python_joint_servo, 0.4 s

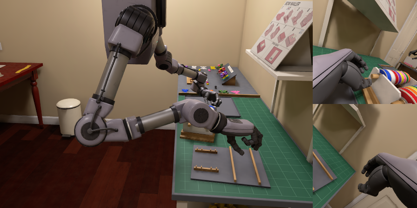R joints -27 27 134 13 -42 6, 411 -309 217, 42 0 -91, 88 25 41, 30, tips 15 24 124, 22 69 125, 5 69 126, -11 40 66, -27 38 59. L joints 4 41 52 127 -81 -49, 378 386 83, -9 -90 -42, -95 20 -22, 26, tips 15 -26 125, 22 -68 126, 5 -67 125, -11 -40 65, -27 -38 58. Torso joints 521. Base. Camera 186 -1069 670, -9 92 -38, 100 9 0
right.servo_j([-0.473, 0.477, 2.341, 0.226, -0.738, 0.109])
right.gripper.move(0.030)
right.move_thumb(0.015, 0.024, 0.124)
right.move_index(0.022, 0.069, 0.125)
right.move_middle(0.005, 0.069, 0.126)
right.move_ring(-0.011, 0.040, 0.066)
right.move_little(-0.027, 0.038, 0.059)
left.servo_j([0.073, 0.719, 0.912, 2.217, -1.418, -0.849])
left.gripper.move(0.026)
left.move_thumb(0.015, -0.026, 0.125)
left.move_index(0.022, -0.068, 0.126)
left.move_middle(0.005, -0.067, 0.125)
left.move_ring(-0.011, -0.040, 0.065)
left.move_little(-0.027, -0.038, 0.058)
torso.move(0.521)
base.move(0.000, 0.000, 0.000)

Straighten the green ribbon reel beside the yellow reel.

right.servo_j([-0.475, 0.479, 2.341, 0.225, -0.738, 0.111])
right.move_thumb(0.015, 0.024, 0.125)
right.move_index(0.023, 0.069, 0.125)
right.move_ring(-0.012, 0.040, 0.065)
left.servo_j([-0.132, 0.821, 1.461, 1.968, -1.046, -0.509])
left.gripper.move(0.058)
left.move_thumb(0.015, -0.009, 0.125)
left.move_index(0.024, -0.085, 0.126)
left.move_middle(0.005, -0.085, 0.125)
left.move_little(-0.027, -0.038, 0.059)
